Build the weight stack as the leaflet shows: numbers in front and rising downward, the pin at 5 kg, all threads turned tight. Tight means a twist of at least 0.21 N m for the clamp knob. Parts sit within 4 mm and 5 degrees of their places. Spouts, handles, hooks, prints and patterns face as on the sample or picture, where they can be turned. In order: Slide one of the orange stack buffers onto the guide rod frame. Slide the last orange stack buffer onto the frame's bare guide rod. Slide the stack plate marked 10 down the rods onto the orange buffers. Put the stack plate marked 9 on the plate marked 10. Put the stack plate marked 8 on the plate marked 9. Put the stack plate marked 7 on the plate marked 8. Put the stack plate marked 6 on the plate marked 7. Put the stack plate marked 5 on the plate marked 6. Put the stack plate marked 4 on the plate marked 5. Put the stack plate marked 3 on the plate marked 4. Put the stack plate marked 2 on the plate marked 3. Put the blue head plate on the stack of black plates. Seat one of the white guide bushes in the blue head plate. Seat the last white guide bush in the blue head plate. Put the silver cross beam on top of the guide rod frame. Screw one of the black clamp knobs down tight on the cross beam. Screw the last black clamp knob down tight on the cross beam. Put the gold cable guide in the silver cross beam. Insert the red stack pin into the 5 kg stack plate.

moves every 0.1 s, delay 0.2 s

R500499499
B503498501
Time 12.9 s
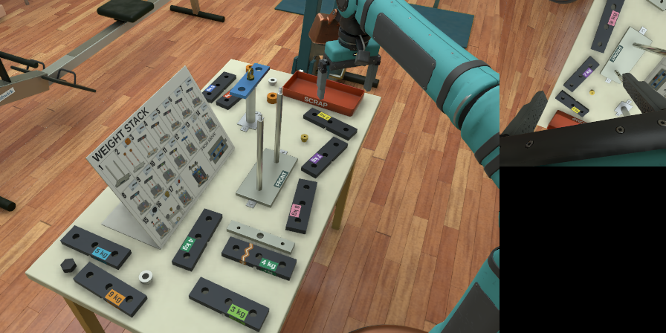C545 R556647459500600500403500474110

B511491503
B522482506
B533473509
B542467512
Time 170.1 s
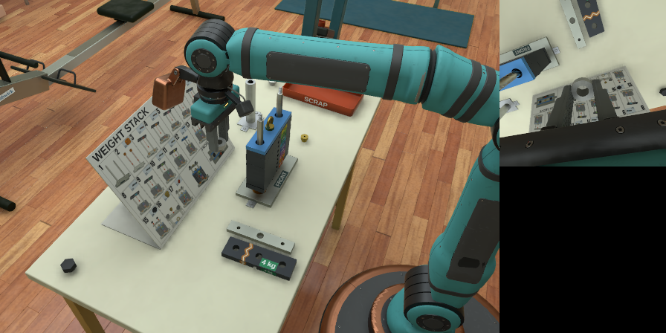C545 R484653424499600500449500414029

R543492550500495500500
R536505544500496500500
R525517532
R515522521
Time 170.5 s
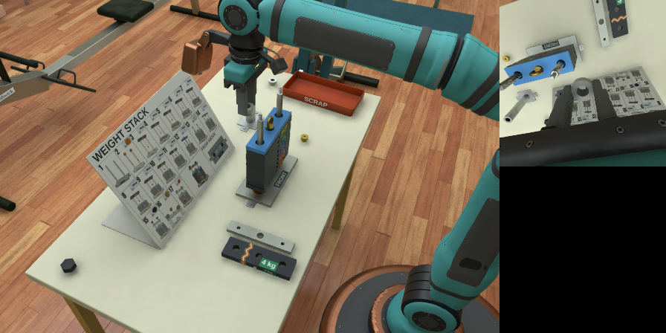C545 R501644444500600500455499411029

R507517510
hold
hold
hold
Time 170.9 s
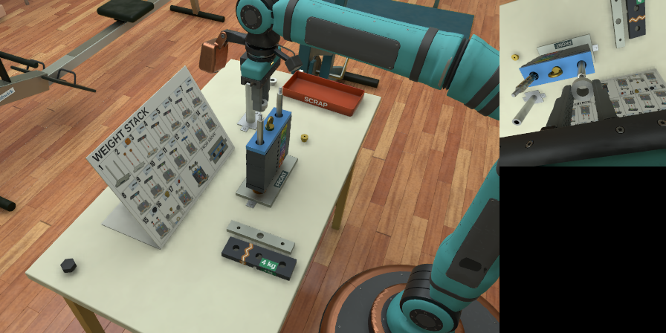C545 R506650451500600500457500410029

R500506500
R500512500
R500518500
R501518500
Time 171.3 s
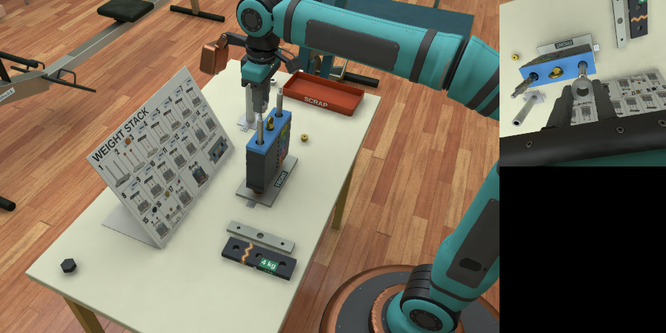C545 R506652451500600500457500410029

R501515500
R501514500500500500500
R501516499
R501522499
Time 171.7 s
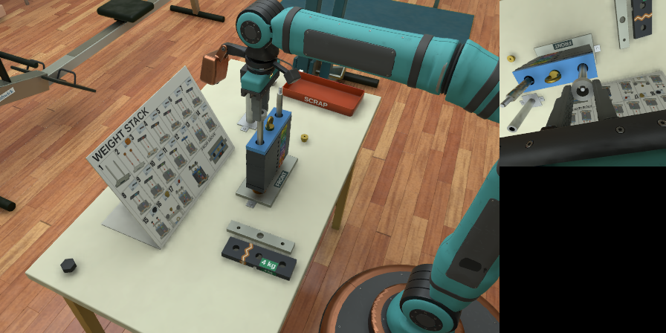C545 R506658452500600500457500410029

R501530499
R501534500
R501533500
R501528500
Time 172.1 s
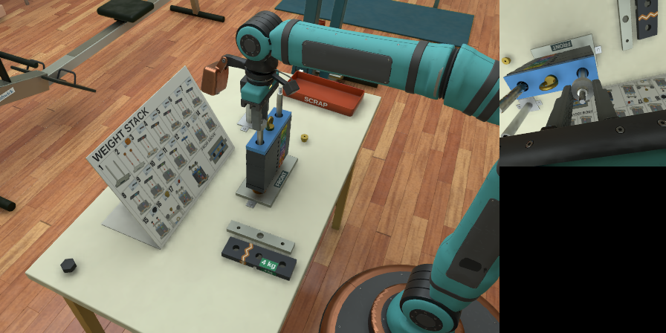C545 R506668451500600500457500410029

R501521499
R501515499
R501508499
hold
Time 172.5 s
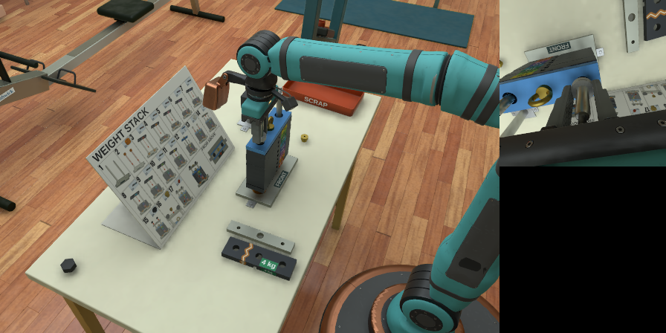C545 R506676452500600500457500410029

hold
R501502499500500500513
hold
hold
R501499499
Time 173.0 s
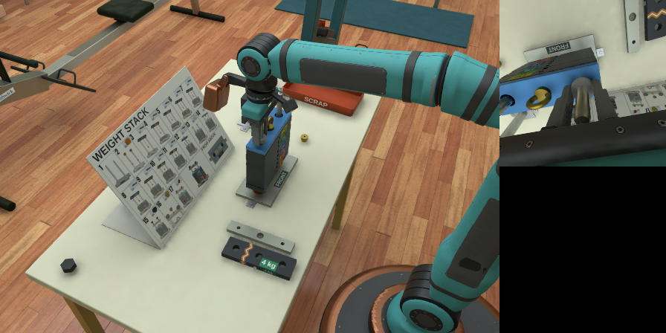C545 R506677452500600500457500410035

R501497500
R502490500
R502483499
R502484499
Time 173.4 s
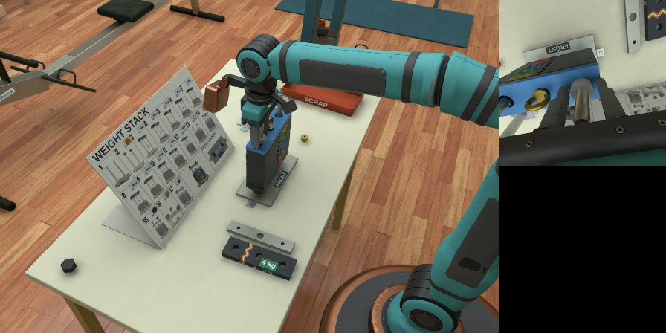C545 R506677452500600500457500410042

hold
hold
hold
R501498499500500500479
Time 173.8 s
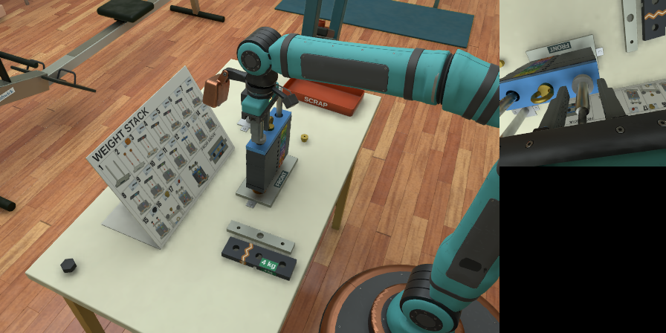C545 R506673451500600500457500410042

hold
hold
hold
R502502500
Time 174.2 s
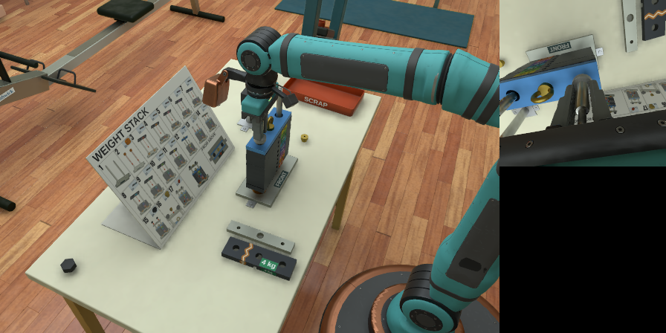C545 R506673451500600500457500410021

R502507500
R502511500
R501513499
R501516499
R501520499
